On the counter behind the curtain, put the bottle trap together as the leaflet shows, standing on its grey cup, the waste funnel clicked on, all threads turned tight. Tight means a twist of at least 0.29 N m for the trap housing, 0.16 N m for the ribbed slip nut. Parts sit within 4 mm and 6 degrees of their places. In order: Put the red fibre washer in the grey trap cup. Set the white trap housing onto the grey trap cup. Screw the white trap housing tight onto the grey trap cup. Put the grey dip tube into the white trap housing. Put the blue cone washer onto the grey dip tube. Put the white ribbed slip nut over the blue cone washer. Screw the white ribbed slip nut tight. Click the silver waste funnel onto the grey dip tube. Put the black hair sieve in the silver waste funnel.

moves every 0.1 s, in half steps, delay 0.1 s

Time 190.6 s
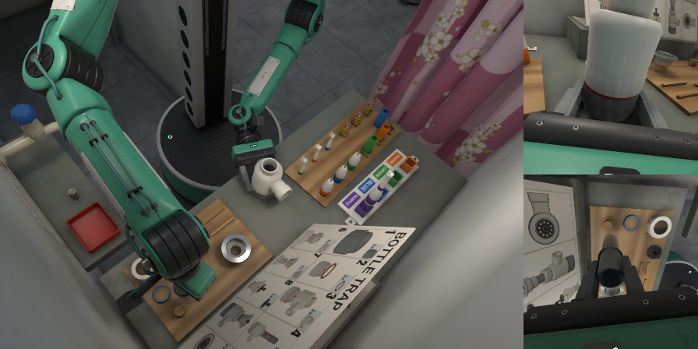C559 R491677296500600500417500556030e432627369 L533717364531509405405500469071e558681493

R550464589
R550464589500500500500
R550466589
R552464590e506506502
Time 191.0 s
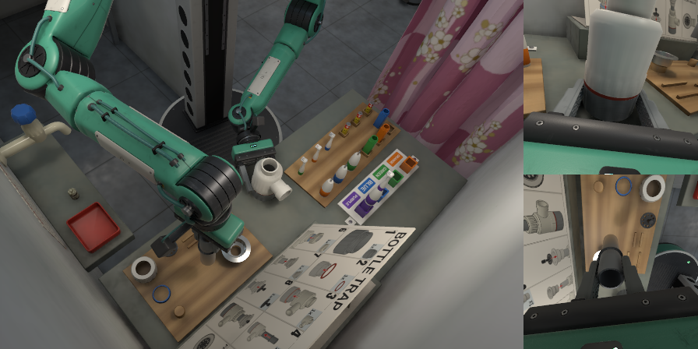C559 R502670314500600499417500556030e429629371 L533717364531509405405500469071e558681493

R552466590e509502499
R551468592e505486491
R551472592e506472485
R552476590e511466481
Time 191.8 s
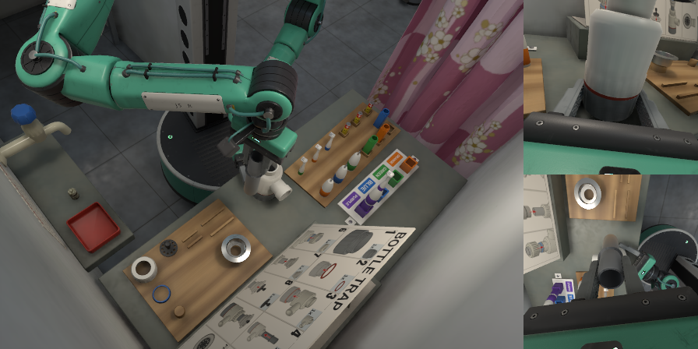C559 R523661352499600500417499556030e435623366 L533717364531509405405500469071e558681493

R528496551
R514498526
R505498510498500499500
hold
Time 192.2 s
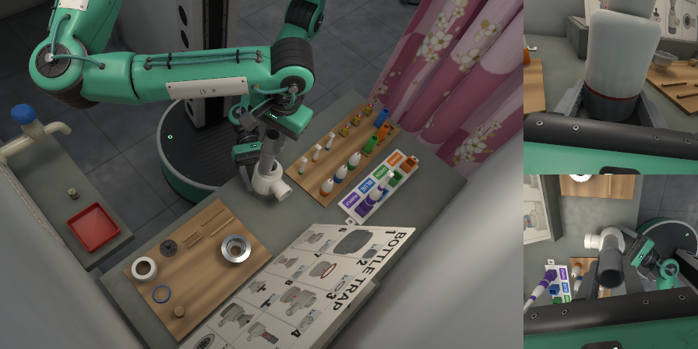C559 R528660361499600501417499556030e438623366 L533717364531509405405500469071e558681493

hold
R512500519
R524504534e521496495
R522512532500500500500e517490494
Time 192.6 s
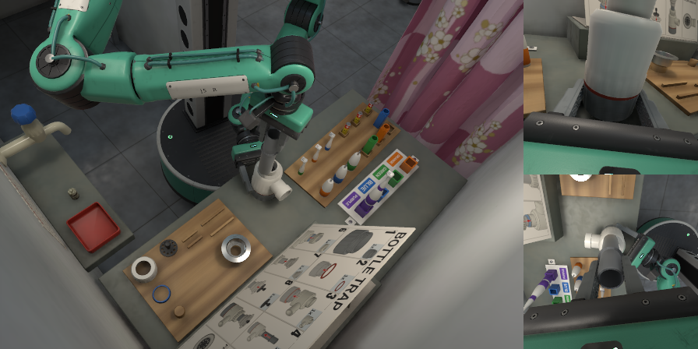C559 R530661363500600500417500556030e440623365 L533717364531509405405500469071e558681493

R513516517e506492496
R502522507
R499526502
R499538502
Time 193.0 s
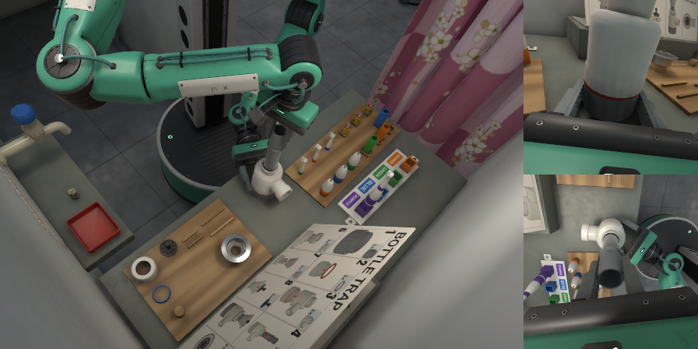C559 R532665366500600500417500556030e441623365 L533717364531509405405500469071e558681493

R500548504
R500556504
R501556503
R501550503
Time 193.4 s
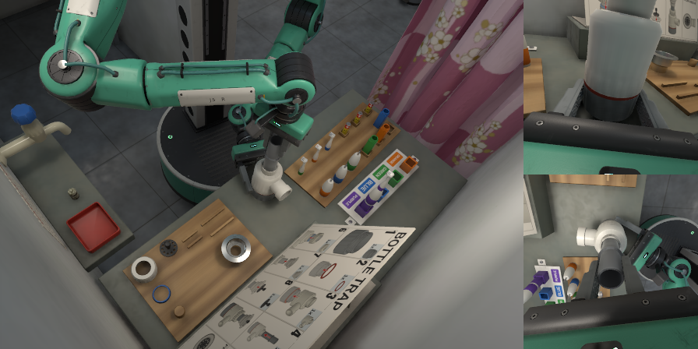C559 R532676366500600500417500556030e440628368 L533717364531509405405500469071e558681493

R501540503e500512506
R500524504e499504502
R501510503500500500519
hold
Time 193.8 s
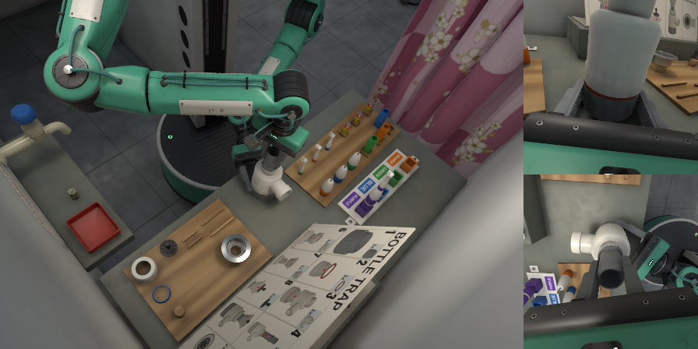C559 R532684366500600500417500556030e440630369 L533717364531509405405500469071e558681493

hold
hold
hold
hold
R499470502
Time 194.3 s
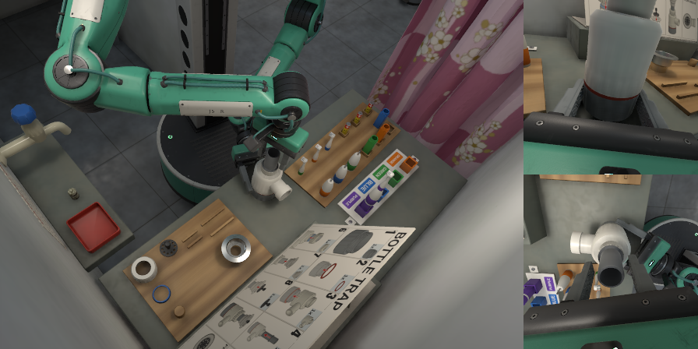C559 R532684366500600500417500556049e440630369 L533717364531509405405500469071e558681493

R495450496
R474464471500494500500
R452498444500486500506
R439522428500484500500
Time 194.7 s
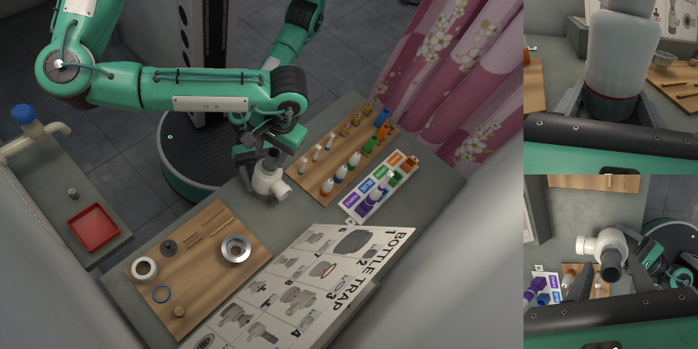C559 R527678360500600500414500552056e435626368 L533717364531509405405500469071e558681493

R436536425500484500500
R436540425500484500500e457486506
R439540424500484500500
R439538424500484500500
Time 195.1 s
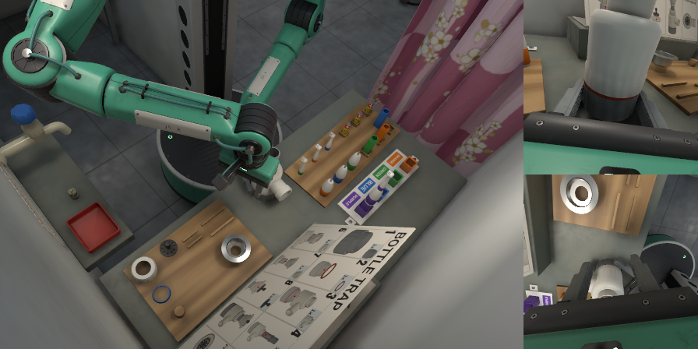C559 R513687343500600500409500541055e425623369 L533717364531509405405500469071e558681493

R436538425500482500500
R436538425499482502500
R438538426499484502500
R438538426500484500500
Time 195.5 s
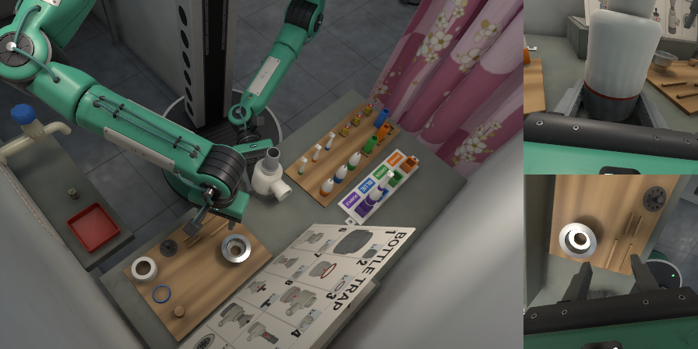C559 R499696326499600501404499529055e421623371 L533717364531509405405500469071e558681493

R438538426498484499500e501498498
R438538426498484499500
R439536424500484500500
R438538426500484500500
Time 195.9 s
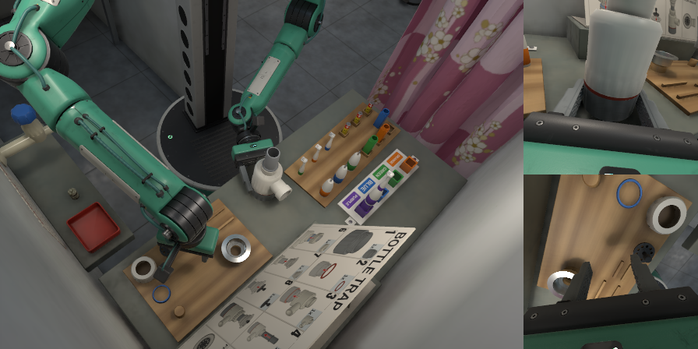C559 R485705309500600501402500518055e421623371 L533717364531509405405500469071e558681493

R441536429497484501500
R451528443497486501500
R468518460500490500500
R484508481
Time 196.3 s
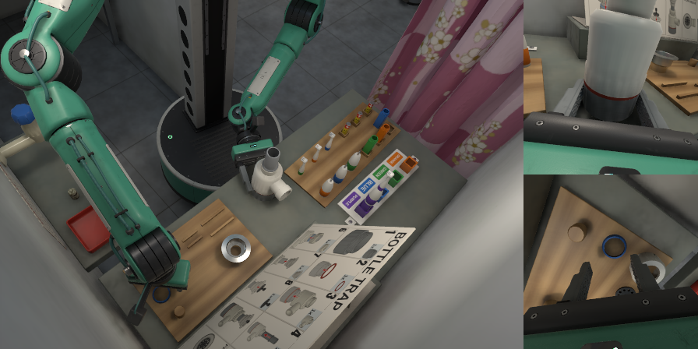C559 R475712296500600501400500508055e427625370 L533717364531509405405500469071e558681493

hold
hold
R501496503
R501500503
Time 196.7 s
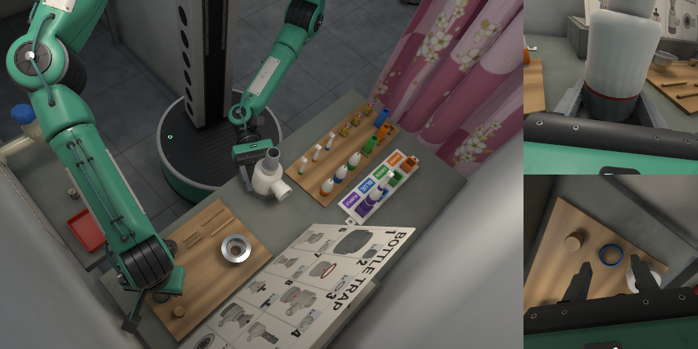C559 R474712295500600500400500508055e427626370 L533717364531509405405500469071e558681493

R501516503
R499532504
R499532504
R500522504
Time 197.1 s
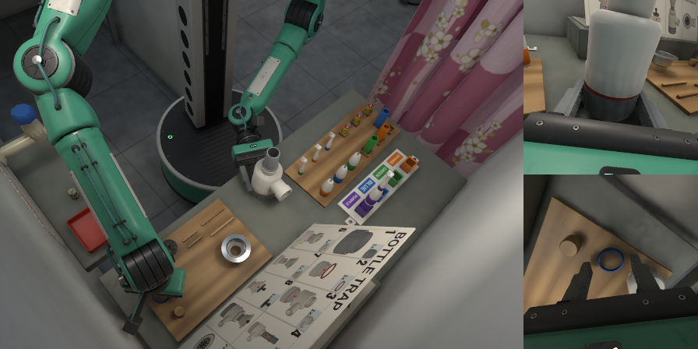C559 R474718295500600501400500508055e430628370 L533717364531509405405500469071e558681493

R501508503
hold
hold
R501498503499500502481
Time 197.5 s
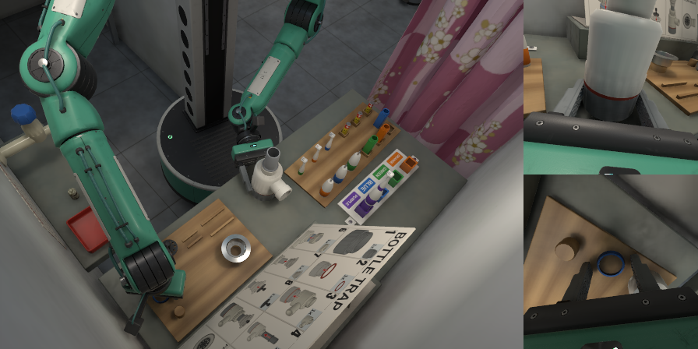C559 R474719295500600500400500508055e431629370 L533717364531509405405500469071e558681493

hold
hold
hold
R500484504
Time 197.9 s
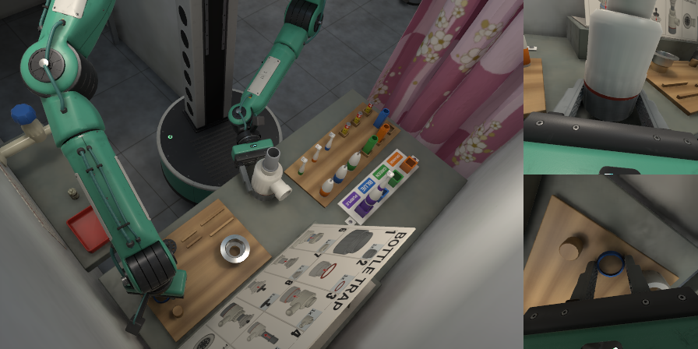C559 R474719295499600500400499507040e431629370 L533717364531509405405500469071e558681493

R502458507e480476497
R512436515498504499500
R526426533498510499500
R541428551500516500500
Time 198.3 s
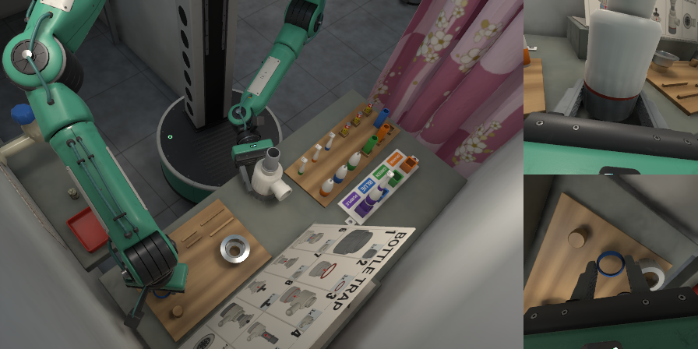C559 R476710297499600499400500510040e426625370 L533717364531509405405500469071e558681493

R551434564500522500500
R559440571501524498500
R560442573501524498500
R558442573500522500500e498486495
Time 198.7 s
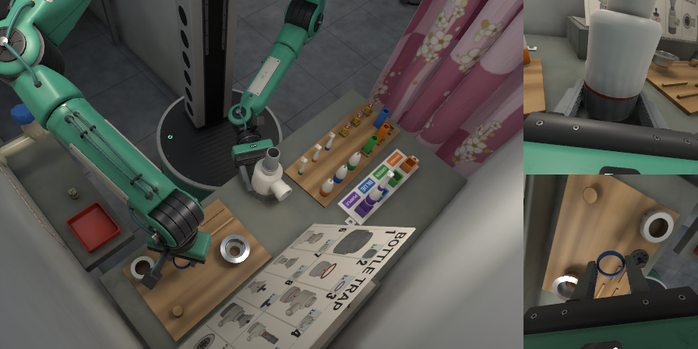C559 R488695313500600499404500527040e418621371 L533717364531509405405500469071e558681493

R560442573500522500500
R560442573500524500500
R560442573500524500500
R560444573500524500500
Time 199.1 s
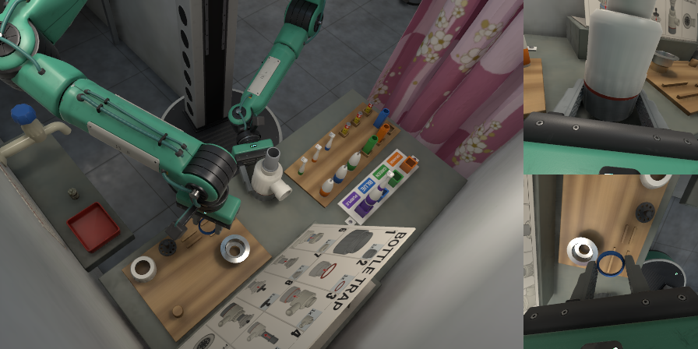C559 R501683328500600499410500543040e419619370 L533717364531509405405500469071e558681493

R561450576501528498500
R563458579503524499500e534502489
R566466582
R568476583500502500500
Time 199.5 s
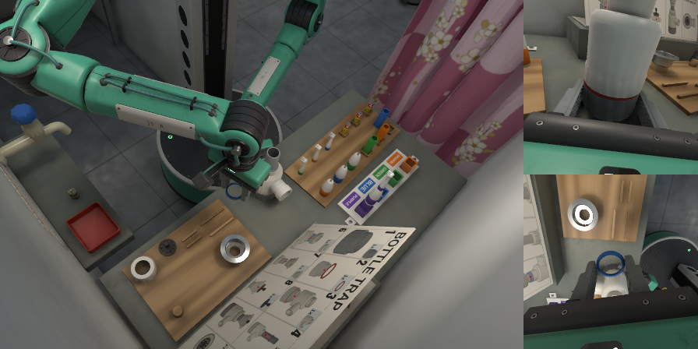C559 R515674344500600500417500556040e425619368 L533717364531509405405500469071e558680493

R568486583
R560492573
R547496558
R527498536
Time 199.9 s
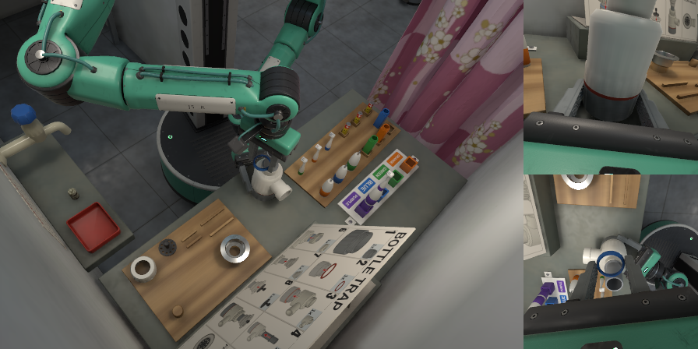C559 R527672359500600500417500556040e436623366 L533717364531509405405500469071e558680493

R511498517
hold
hold
R510502519e511500498
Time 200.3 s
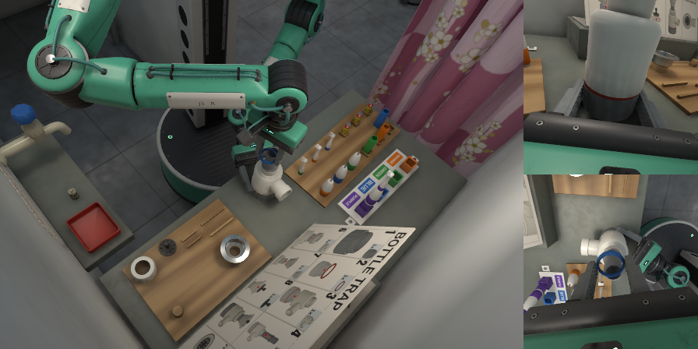C559 R529672361500600500417500556040e437624366 L533717364531509405405500469071e558680493

R520506533e520504497
R519510528
R511516517
R505520510
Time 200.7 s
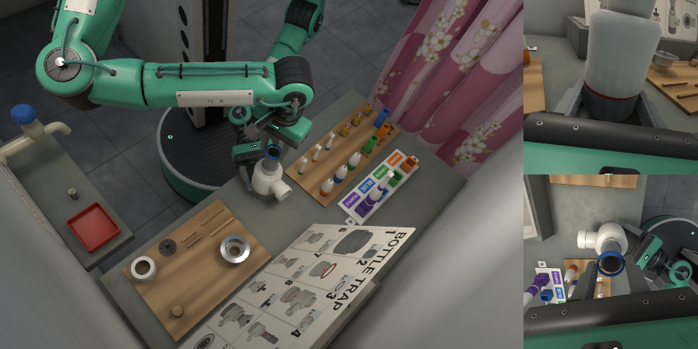C559 R532675366500600500417500556040e440625366 L533717364531509405405500469071e558681493

R500522504
R499532502
R501542503
R501544503
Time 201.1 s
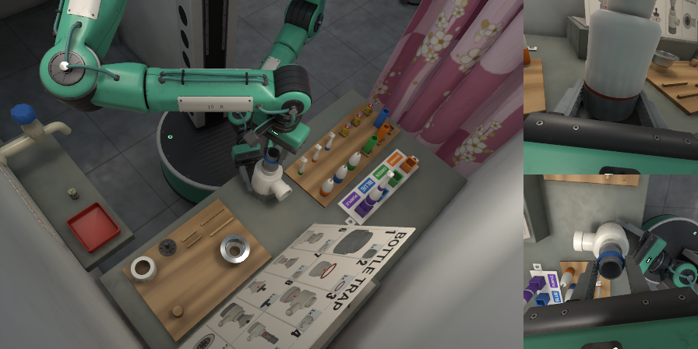C559 R532682366500600501417499556040e440629368 L533717364531509405405500469071e558681493

R501536503498500499500
R500524504
R501510503500500500514
hold
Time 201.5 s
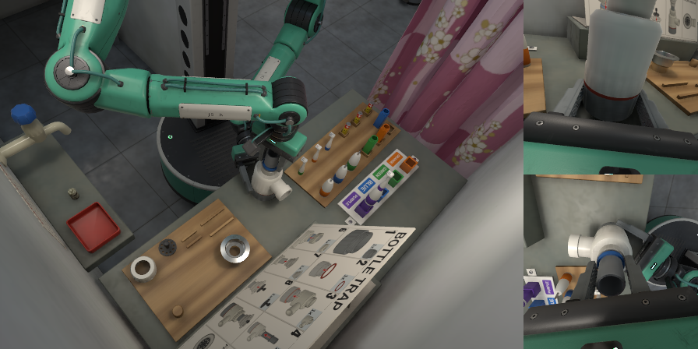C559 R532688366500600500417500556048e440631369 L533717364531509405405500469071e558681493

hold
hold
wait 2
R499470502
R496440500
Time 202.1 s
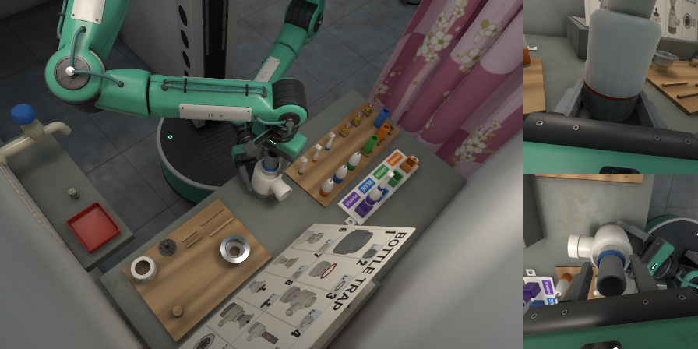C559 R532686366500600501417500556054e440630369 L533717364531509405405500469071e558681493

R483426487
R464434472e468460488
R443472453e446466497
R426516441500500500518
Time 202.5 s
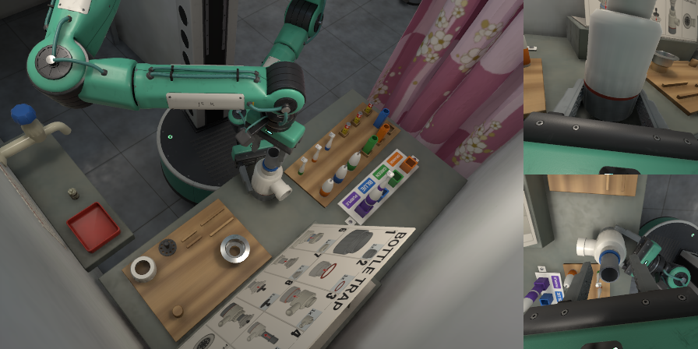C559 R525674360500600500417500556054e433623367 L533717364531509405405500469071e558681493

R419540436
R419542436
R421540437
R421540437499500502500
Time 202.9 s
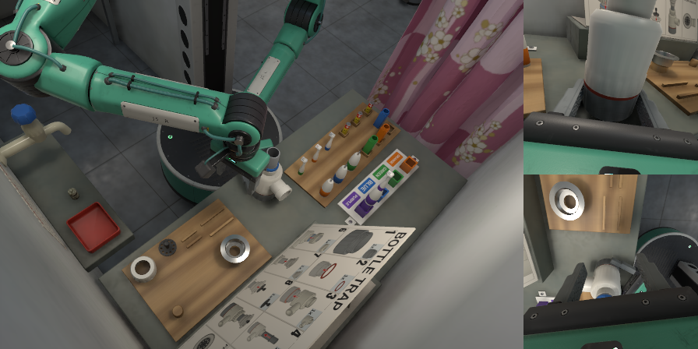C559 R507684345500600500417500556072e419622371 L533717364531509405405500469071e558681493

R422540435e459488513
R422542435e464488512
R420540434e470492512
R421540437e474496512
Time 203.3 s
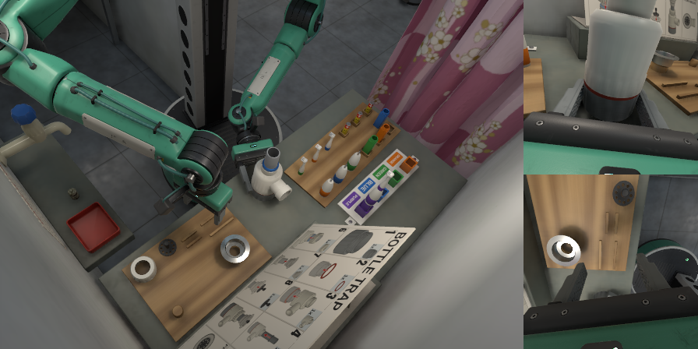C559 R490693331500600500417500556072e410619374 L533717364531509405405500469071e558681493

R421540437500500500500
R421540437
R421538437
R424538440
